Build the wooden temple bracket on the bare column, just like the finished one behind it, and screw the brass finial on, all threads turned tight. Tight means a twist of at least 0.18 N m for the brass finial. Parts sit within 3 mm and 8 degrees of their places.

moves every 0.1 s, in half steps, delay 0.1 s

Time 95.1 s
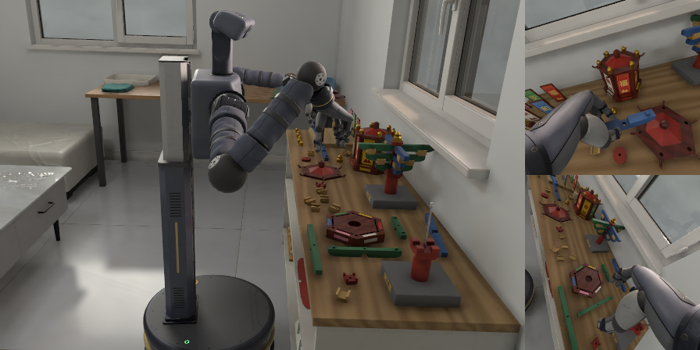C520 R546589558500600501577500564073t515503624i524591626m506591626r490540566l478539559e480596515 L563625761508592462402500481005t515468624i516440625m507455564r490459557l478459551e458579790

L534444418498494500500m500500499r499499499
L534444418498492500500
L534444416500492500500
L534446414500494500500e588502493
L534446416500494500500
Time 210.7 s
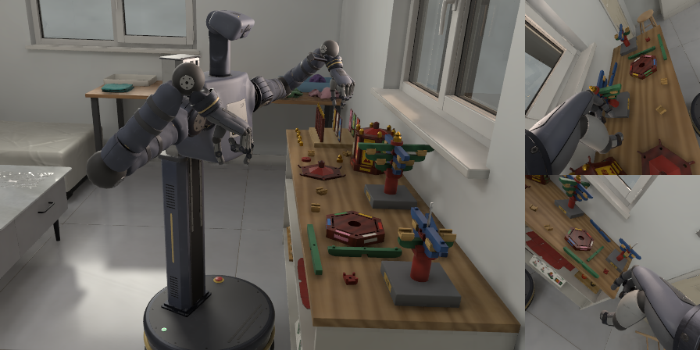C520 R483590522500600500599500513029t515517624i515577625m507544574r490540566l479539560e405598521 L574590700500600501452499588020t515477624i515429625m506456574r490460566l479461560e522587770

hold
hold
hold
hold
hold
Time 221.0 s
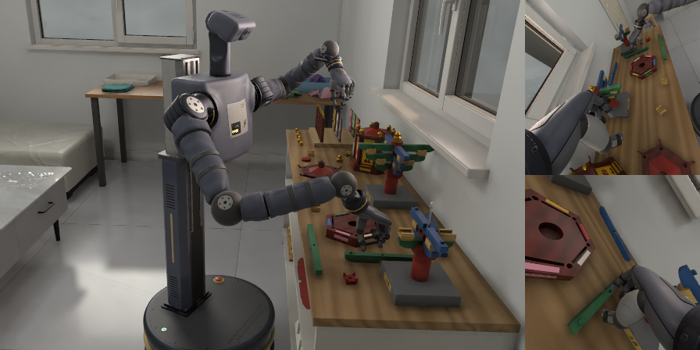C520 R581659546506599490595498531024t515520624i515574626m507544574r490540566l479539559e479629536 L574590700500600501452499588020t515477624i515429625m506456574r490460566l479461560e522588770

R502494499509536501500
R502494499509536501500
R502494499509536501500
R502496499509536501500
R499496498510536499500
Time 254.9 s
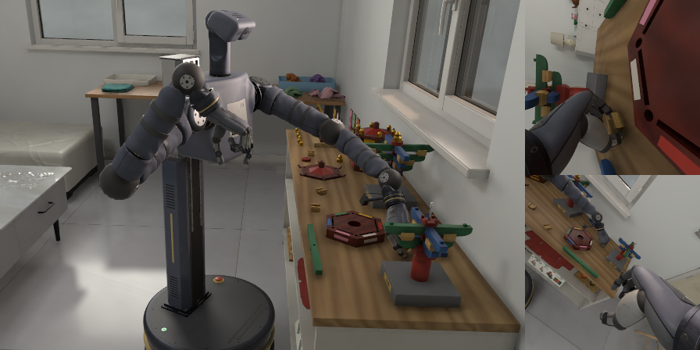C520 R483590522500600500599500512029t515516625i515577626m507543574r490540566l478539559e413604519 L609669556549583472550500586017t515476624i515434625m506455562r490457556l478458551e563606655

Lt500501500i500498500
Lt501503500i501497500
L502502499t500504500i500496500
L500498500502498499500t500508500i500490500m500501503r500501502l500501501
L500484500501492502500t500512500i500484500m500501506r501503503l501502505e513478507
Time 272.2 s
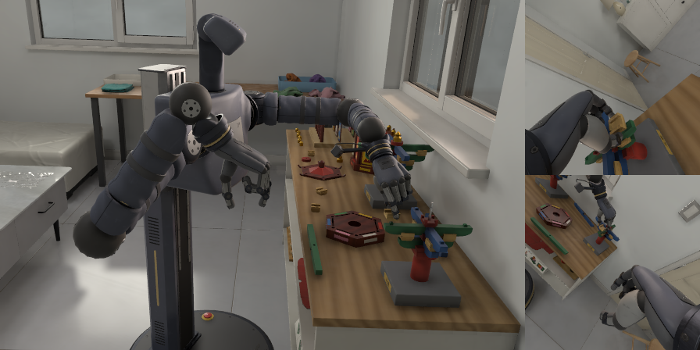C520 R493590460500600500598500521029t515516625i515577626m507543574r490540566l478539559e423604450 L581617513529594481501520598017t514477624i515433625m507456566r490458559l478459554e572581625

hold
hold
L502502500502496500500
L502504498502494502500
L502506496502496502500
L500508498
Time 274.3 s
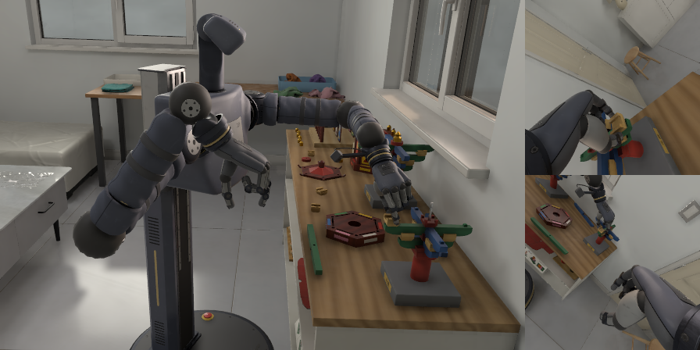C520 R493590460500600500598500521029t515516625i515577626m507543574r490540566l478539559e424604450 L582621512528595484496518598017t514477624i515433625m507456566r490458559l478459554e572583624

hold
Lt501496499i501504499
L500502500t500499500i500501500
Lt500501500i500499500
Lt500502500i500498500
L500498500t500503500i500497500
L500492502t500504500i500496500
L500468508500496500500t501510500i500488500m500501503r500501503l500501502
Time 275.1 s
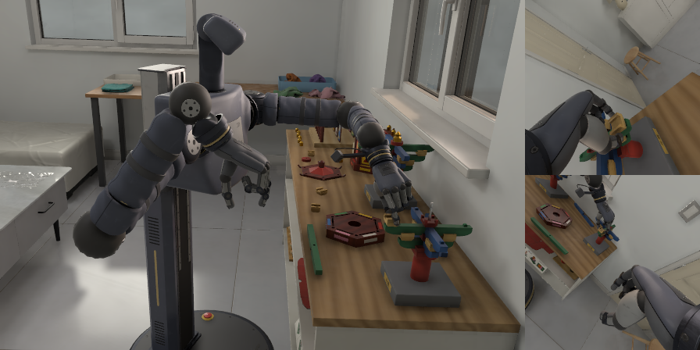C520 R493590460500600500598500521029t515516625i515577626m507543574r490540566l478539559e424604450 L582621512528595484496518598022t514480624i515430625m507456566r490458559l478459554e572583624

L502444520502490502500t501507500m500501505r500502503l500501504
L503430544502480504500m500500506r500502504
L505430568500472506500r500501503l501501503
L507442586500468508500m500500503l500500501
L507456598500468508500r500500502l500500501e493466574
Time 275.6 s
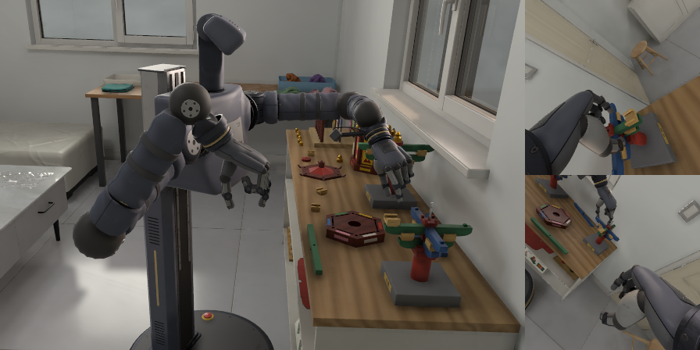C520 R493590460500600500598500521029t515516625i515577626m507543574r490540566l478539559e424604450 L583605524527596489479517596035t515487624i515419625m507456573r490460564l479461559e572574634

L509468604500468508500l500500501
L509476606500468508500
L509484606500468508500
L509488608500468508500
L509492608500470508500
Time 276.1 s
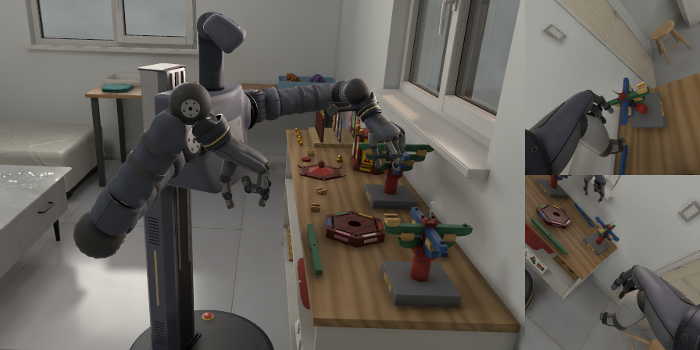C520 R493590460500600500598500521029t515516625i515577626m507543574r490540566l478539559e424605451 L585598553523597495450516585035t515487624i515419625m507456574r490460566l478461560e567571657

L509496610500470508500e463500586
L509498610498468506500e455496585
L507500608498468506500e451502583
L507500608498468508500
L509502608498468508500
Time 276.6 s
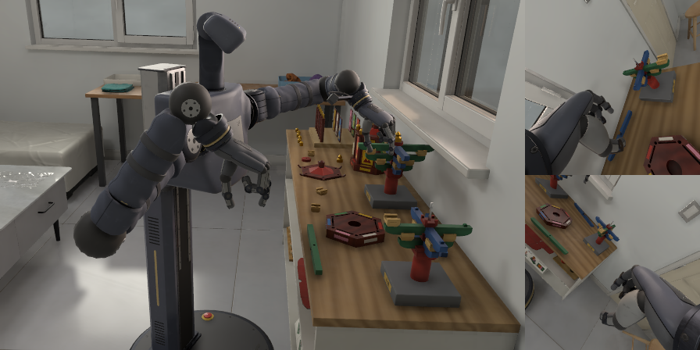C520 R493590460500600500598500521029t515516625i515577626m507543574r490540566l478539559e424604451 L587597583517598499426514566035t515487624i515419625m507456574r490460566l478461560e555572681

L507506608498470506500
L505508608496470506500
L503508610496468506500
L501508610496468504500
L501512608496468504500
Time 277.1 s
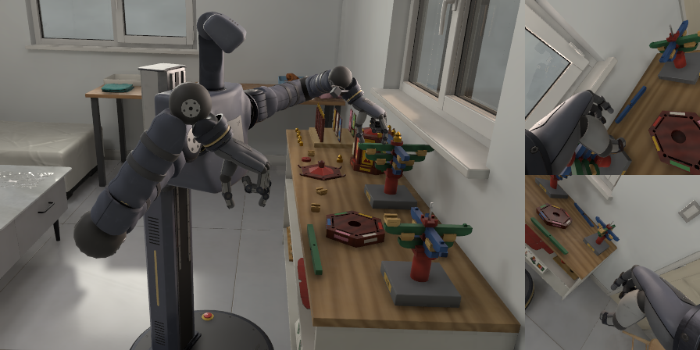C520 R493590460500600500598500521029t515516625i515577626m507543574r490540566l478539559e424605451 L588599613512599499409512541035t515487624i515419625m507456574r490460566l478461560e534577700

L499514608494468504500
L499514608494468504500
L497516608494470504500e414514535
L495518606494470504500e412516527
Re502500500 L495520608494468502500e416516519
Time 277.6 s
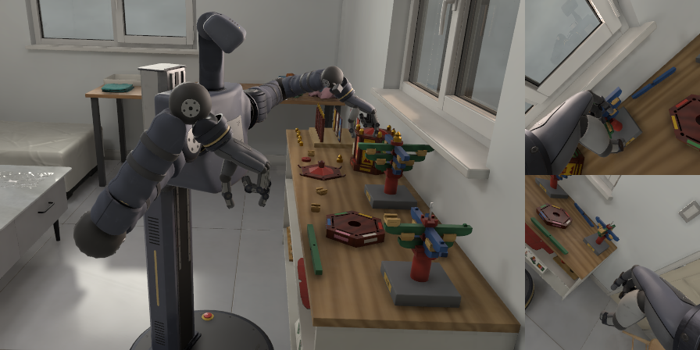C520 R493590460500600500598500521029t515516625i515577626m507543574r490540566l478539559e424605451 L587603643509599496401510511035t515487624i515419625m507456574r490460566l478461560e509581710

L493522608494468502500e418514513
L491522606494468502500e422512509
L489524606494468502500e424508505
L489526606494468500500e434510499
L487528606494470500500e436514497
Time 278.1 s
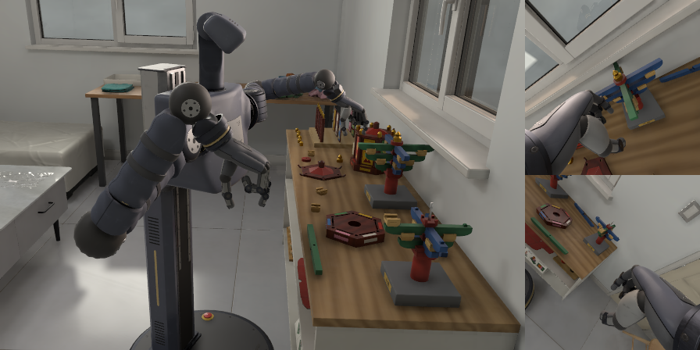C520 R493590460500600500598500521029t515516625i515577626m507543574r490540566l478539559e424605451 L585609672509599492402508480035t515487624i515419625m507456574r490460566l478461560e487584713

L485530604494470500500
L485530604494468500500
L483532604494468500500
L483534602494468498500e462514492
L481534602494468498500
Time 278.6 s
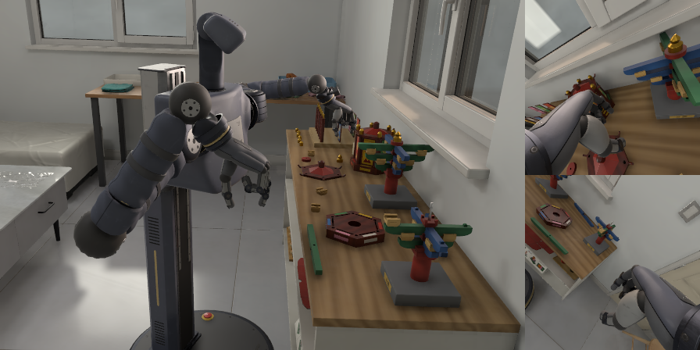C520 R493590460500600500598500521029t515516625i515577626m507543574r490540566l478539559e424605451 L580618701512599489412506452035t515487624i515419625m507456574r490460566l478461560e474587711

L479536602494468498500
L479538600494468498500
L479538598494468496500e480516494
L477538598494468496500e488516496
L477540600496468496500e490516496
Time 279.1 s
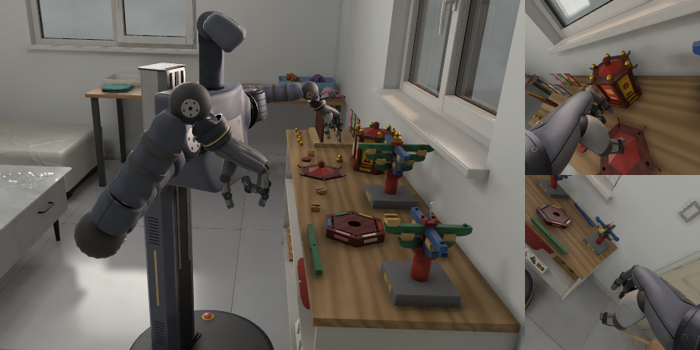C520 R493590460500600500598500521029t515516625i515577626m507543574r490540566l478539559e424605451 L575628728519597487431503428035t515487624i515419625m507456574r490460566l478461560e468590709

L479536592496470496500e500514498
L487522556498482498500
L496508518
hold
L500498498
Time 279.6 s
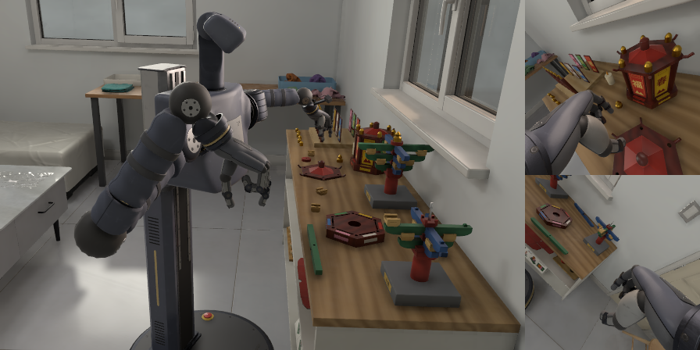C520 R493590460500600500598500521029t515516625i515577626m507543574r490540566l478539559e424605451 L571635744523597488444503417035t515487624i515419625m507456574r490460566l478461560e468592709

hold
hold
L491516542498486498500
L481534584496472494500
L477544598494468494500
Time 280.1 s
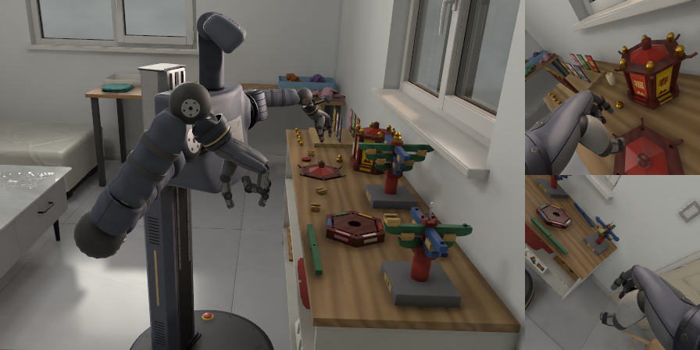C520 R493590460500600500598500521029t515516625i515577626m507543574r490540566l478539559e424605451 L570637750525596489450503413035t515487624i515419625m507456574r490460566l478461560e469593709

L477546598494468494500
L477544598496468494500e528522502
L477544596498468494500e534522502
L479546592498470494500e542520503
L481548584498472494500
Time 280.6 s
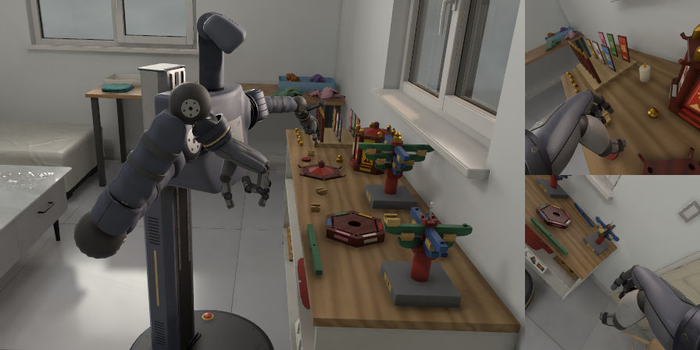C520 R493590460500600500598500521029t515516625i515577626m507543574r490540566l478539559e424605451 L564649777533594493478500402035t515487624i515419625m507456574r490460566l478461560e478598710

L485546566500478496500
L489540546500484498500
L494522524
L498506508
hold
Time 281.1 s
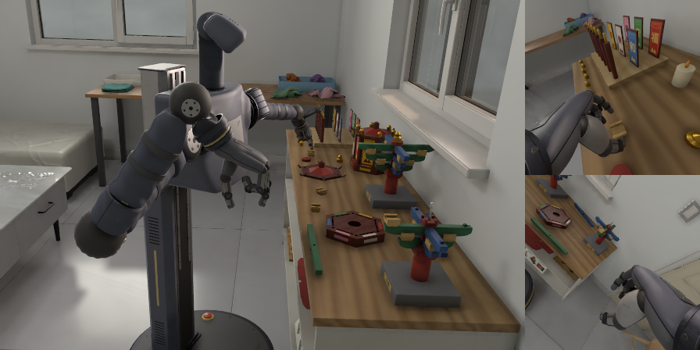C520 R493590460500600500598500521029t515516625i515577626m507543574r490540566l478539559e424605451 L561659790537593497492500400035t515487624i515419625m507456574r490460566l478461560e486600710

hold
hold
L500516500t500495501i500505500
L500530502
L500536502500498498500i500505500
L500534500t500496500i500505500
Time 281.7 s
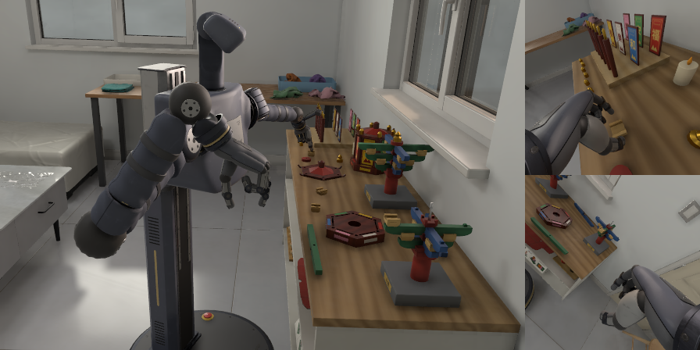C520 R493590460500600500598500521029t515516625i515577626m507543574r490540566l478539559e424605451 L561663790537593497492500400028t515483625i515423625m507456574r490460566l478461560e487603710

L500526500t500496500i500505500
L500514500t500495500i500505500
L500506500t500495500i500505500
Lt500494500i500505500
Lt500494500i500505500
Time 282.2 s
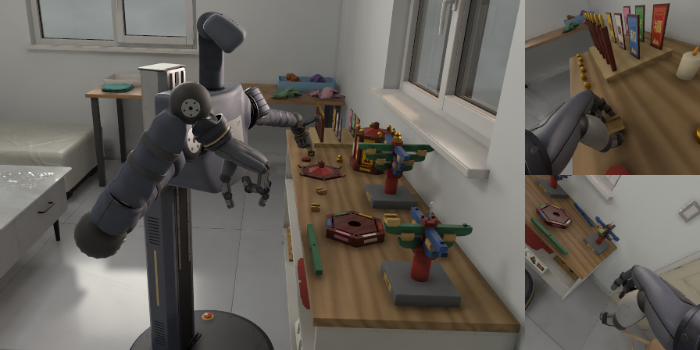C520 R493590460500600500598500521029t515516625i515577626m507543574r490540566l478539559e424605451 L561668790537593497493500400018t515477625i515431626m507456574r490460566l478461560e489604709

Lt500498499i500502499
L500500500t500495498i501506498m500500499l500500499
L500496500t500490497i501510497m500500497r500500497l501500497
L504470496500502500500t501487497i502512497
L510440490500506500500i501511498m500500497r500500497l501499497
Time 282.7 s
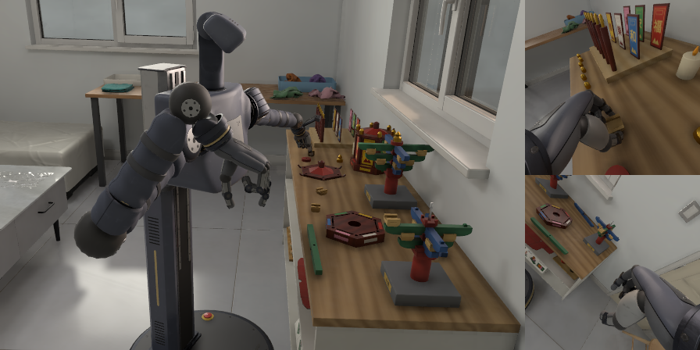C520 R493590460500600500598500521029t515516625i515577626m507543574r490540566l478539559e424605451 L561667790537593497493500400016t515475624i515432625m507456572r490460564l479461558e488603709

L520418480500510500500t501489498m500500497r500500497l500500498
L530406472500512500500m500500497r500500497l500500498
L536402466500512500500m500500497r500500497l500500498
L540404464500514500500
L542406465500514500500m500500497r500499497l500499498
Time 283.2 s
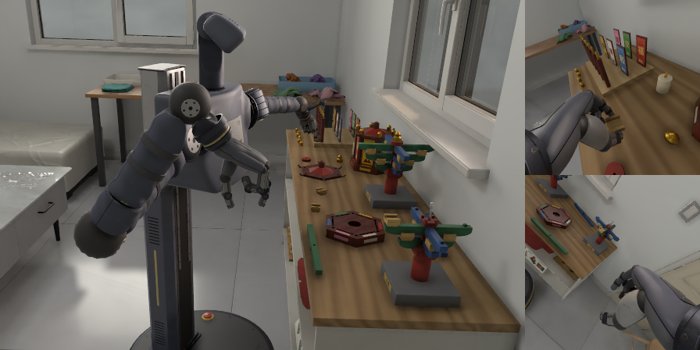C520 R493590460500600500598500521029t515516625i515577626m507543574r490540566l478539559e424605451 L569643783537593494483500401015t515475624i515432625m507456568r491460560l479460554e484594711

L542408461500514500500
L543412453500514500500i502511497m500500497l500499498e510484502
L543418443500514500500r499499499
L541428431500514500500
L539440418498514500500t501488497m500499499r499499499l500499499
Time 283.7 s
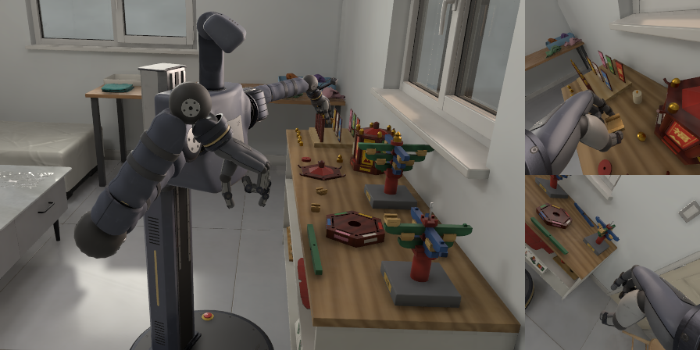C520 R493590460500600500598500521029t515516625i515577626m507543574r490540566l478539559e424605451 L580619770535593490470501405015t515475624i515433625m507456564r490459557l478459552e486588712

L535450410498514500500
L531458404500514500500
L529466402500514500500r500498499
L527470400498514500500e508502500
L527474396498514500500e512504500
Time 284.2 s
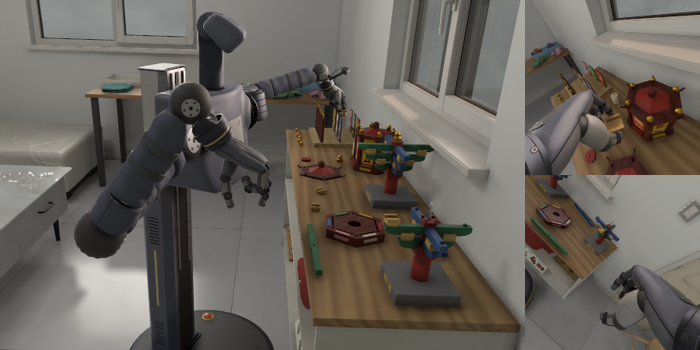C520 R493590460500600500598500521029t515516625i515577626m507543574r490540566l478539559e424605451 L589607744534593485458500409016t515474624i516433625m507455563r490457556l478458551e487587712

L525476396500514500500
L523480396500516500500
L523484394498516500500
L521486394498514500500
L521488394500514500500
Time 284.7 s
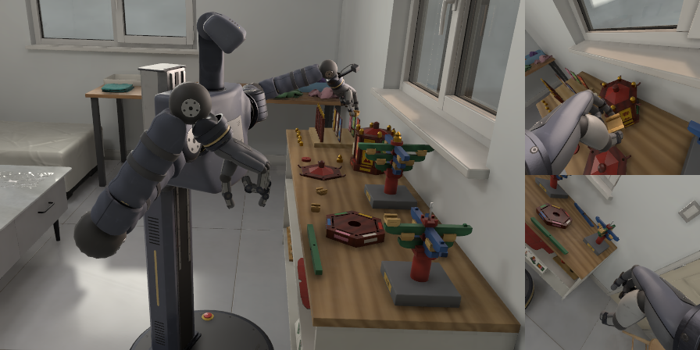C520 R493590460500600500598500521029t515516625i515577626m507543574r490540566l478539559e424605451 L596601715532593480446500416016t515474624i516433625m507455563r490457555l478458551e492585713

L521490394500514500500e538496498
L521490392498514500500e550498495
L519490392498514500500
L519492392500514502500
L517494392500514502500
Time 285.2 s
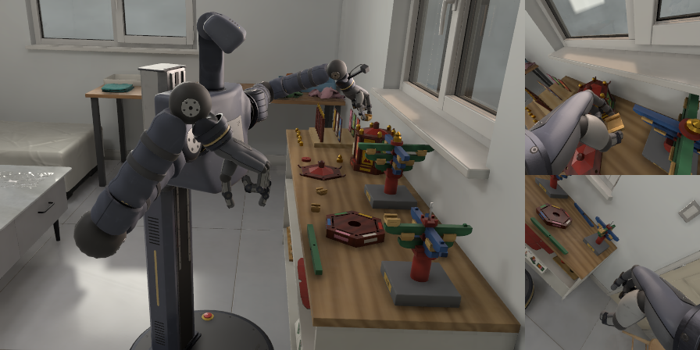C520 R493590460500600500598500521029t515516625i515577626m507543574r490540566l478539559e424605451 L601598685529593476436500423016t515474624i516433625m507455563r490457555l478458551e505583711

L519496392498514500500
L517498392498514500500
L517498392500514500500t502489497
L517498392500514500500
L517498392500514500500
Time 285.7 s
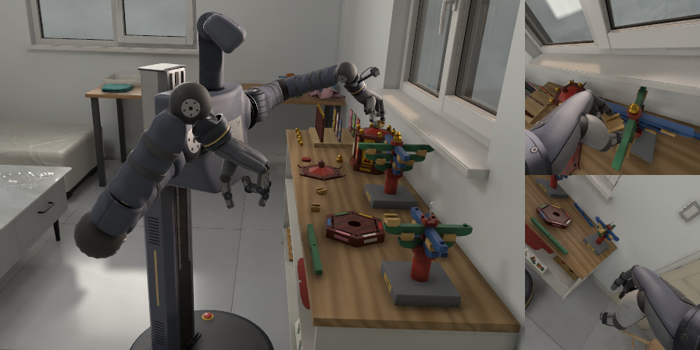C520 R493590460500600500598500521029t515516625i515577626m507543574r490540566l478539559e424605451 L606598655525593473426500432016t516475624i516433625m507455563r490457555l478458551e523579706

L515498392500514500500
L515500392498516500500
L515500392498514500500e571482449
L515500400500512500500
L509498438500508500500
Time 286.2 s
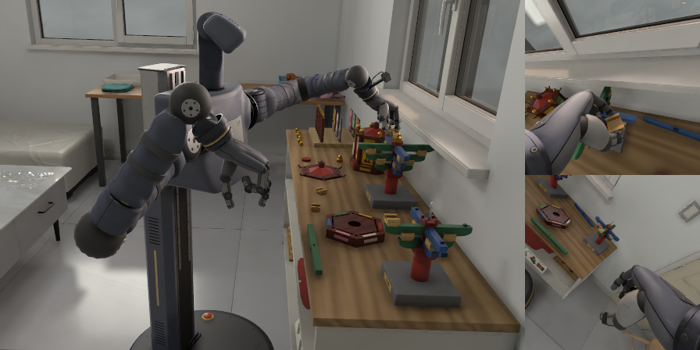C520 R493590460500600500598500521029t515516625i515577626m507543574r490540566l478539559e424605451 L610597625521593470418500443016t516475624i516433625m507455563r490457555l478458551e543575693

L502500480
hold
L498500504
L500500492500502498500
L507500452500506500500
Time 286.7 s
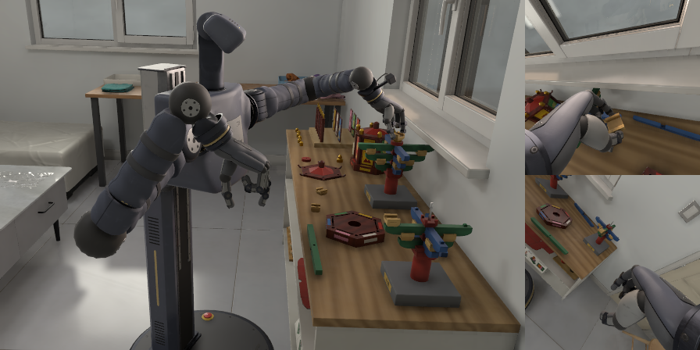C520 R493589460500600500598500521029t515516625i515577626m507543574r490540566l478539559e424605451 L611597620520593469417500445016t516475624i516433625m507455563r490457555l478458551e545574691

L513500412500512500500
L515502392500514500500
L513502388500514500500e557484425
L513502390500512500500
L511500392500512498500
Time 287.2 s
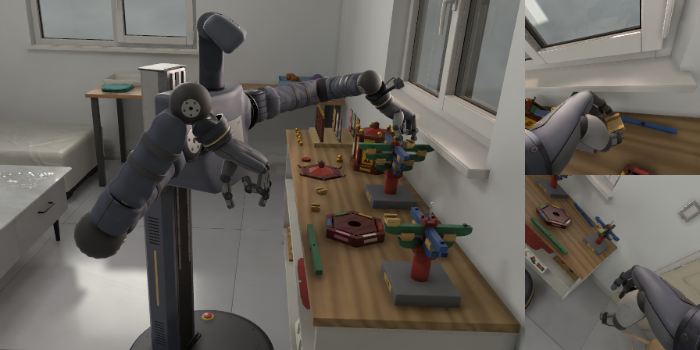C520 R493590460500600500598500521029t515516625i515577626m507543574r490540566l478539559e424605451 L614598595517593467411500454016t516475624i516433625m507455563r490457555l478458551e560571672

L511502392500514500500
L511502392500514500500e535494416
L511504392498514498500e529492414
L509502390498514498500e523490414
L507502392500514500500
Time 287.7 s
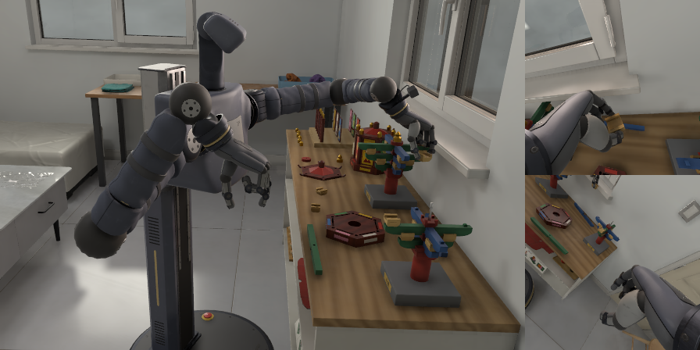C520 R493590460500600500598500521029t515516625i515577626m507543574r490540566l478539559e424605451 L617599565512593465406500466016t516475624i516433625m507455563r490457555l478458551e570569648

L507504392500514500500
L505506390498514500500
L503506390498514498500
L501508392500514498500e495496408
L499510392500512498500
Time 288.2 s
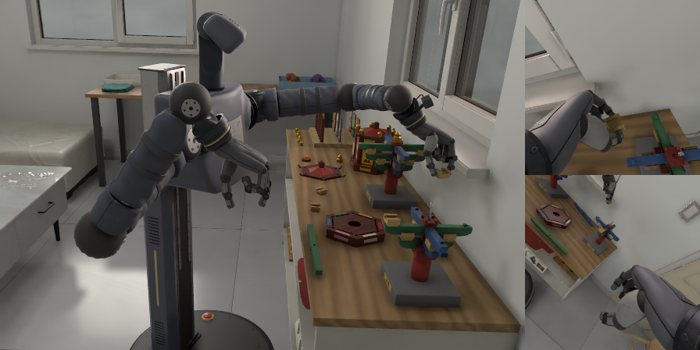C520 R493590460500600500598500521029t515516625i515577626m507543574r490540566l478539559e424605451 L618600535507593464402500479016t516475624i516433625m507455563r490457555l478458551e571569622

L493512392498512498500
L485518394498514500500t500489498
L473524402500514500500
L461532408500514498500e473510426
L455540415498512498500
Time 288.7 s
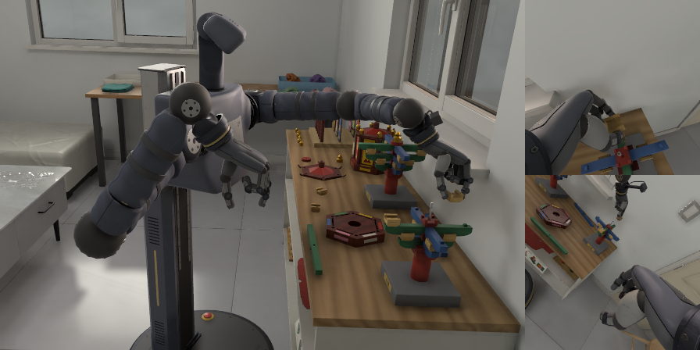C520 R493590460500600500598500521029t515516625i515577626m507543574r490540566l478539559e424605451 L614605506503593464400500492016t515475624i516433625m507455563r490457555l478458551e565572597

L457544425498512500500
L467546444500510500500
L478544464500506500500
L490526484
hold
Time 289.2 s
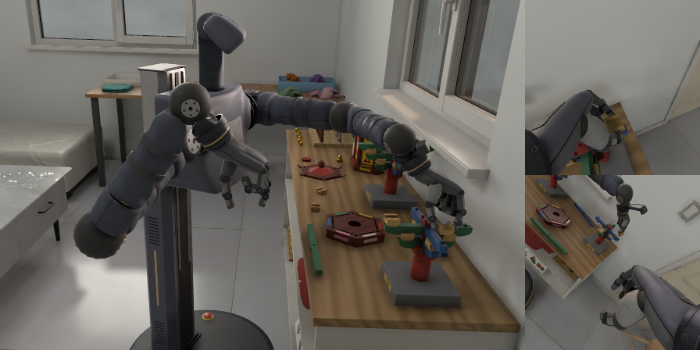C520 R493590460500600500598500521029t515516625i515577626m507543574r490540566l478539559e424605451 L605617490499593463400500501016t515475624i516433625m507455563r490457555l478458551e560578587

hold
L500500502
hold
hold
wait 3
L502498502
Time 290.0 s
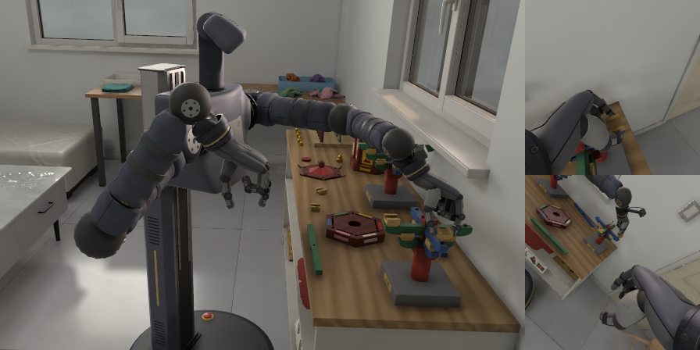C520 R493590460500600500598500521029t515516625i515577626m507543574r490540566l478539559e424605451 L604617490500593463400500501016t515475624i516433625m507455563r490457555l478458551e560578587

hold
hold
hold
L500504502498498498500
L502508502498496498500
L502510502
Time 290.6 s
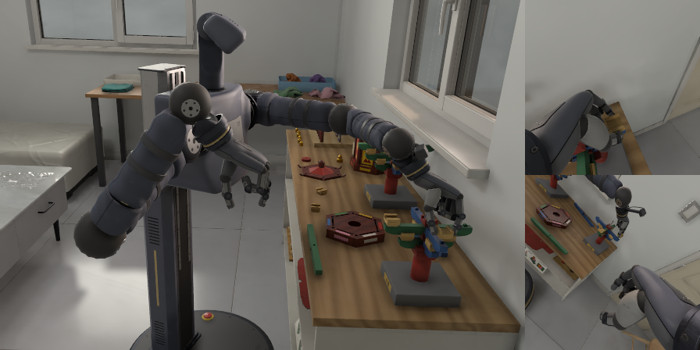C520 R493590460500600500598500521029t515516625i515577626m507543574r490540566l478539559e424605451 L605618490501593462400501499016t515475624i516433625m507455563r490457555l478458551e560578587

L500510500
L498510500
L500510500
L500508502
L500506502
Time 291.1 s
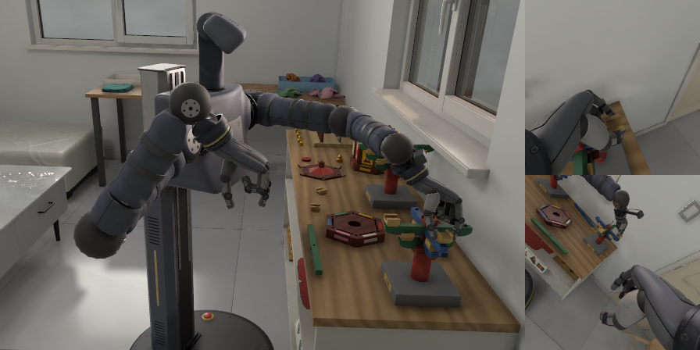C520 R493590460500600500598500521029t515516625i515577626m507543574r490540566l478539559e424605451 L605620490501593462400501499016t516475624i516433625m507455563r490457555l478458551e560580587

L500504500
hold
hold
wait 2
L500500500t501494499i501506499
L500502500t501500500i500501500
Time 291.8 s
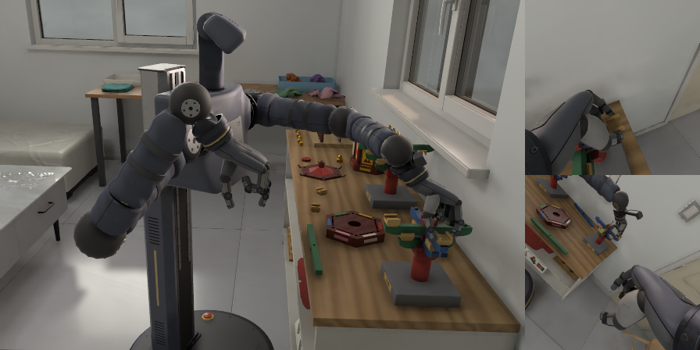C520 R493590460500600500598500521029t515516625i515577626m507543574r490540566l478539559e424605451 L605621490501593462400501499016t515475624i516433625m507455563r490457555l478458551e560580587

Lt500501500i500498500
Lt500503500i500497500
L500496502t499504500i500496500
L500492504t500507500i500493500m500501503r500501502l500501501
L502472516t500510500i500490500m500500506r500504503l501503503
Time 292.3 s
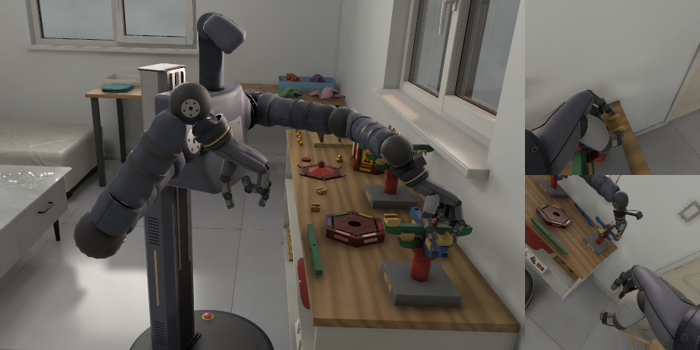C520 R493590460500600500598500521029t515516625i515577626m507543574r490540566l478539559e424605451 L605621490501593462400501499024t515480625i516427625m507456564r490457556l478458551e561580588

L504452532m500500506r500501505l500501504e518468536
L507446562m499500506r500501504l500501503
L509448586m499501505r500500506l501501505
L511458600
L511468606m500500502r500500504l501500504
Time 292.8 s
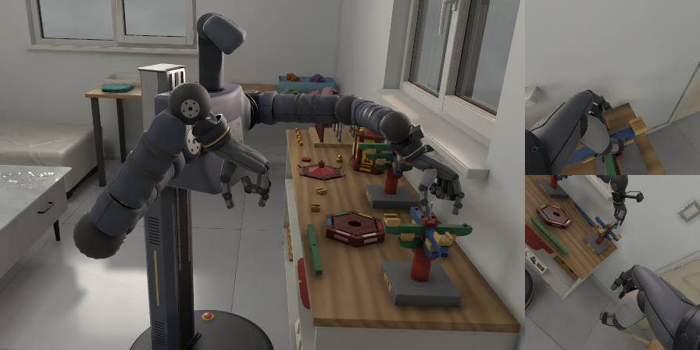C520 R493590460500600500598500521029t515516625i515577626m507543574r490540566l478539559e424605450 L607608508502593462400501499035t516488625i516419625m506457573r490460564l479461558e568573606

L509476608l500500502e523488606
L505482608e515488608
L499492610
L495500610
L489508610
